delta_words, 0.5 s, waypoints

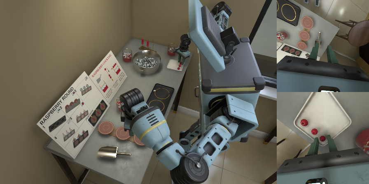R 364 1084 1341, 0 100 -1, -59 1 81, 29. L -18 787 495, 0 100 0, -14 0 -99, 27. Base. Camera 1970, 1 74 68, 100 -1 0

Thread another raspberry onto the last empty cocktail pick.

R right 0 close 6 L right 0 B500500500
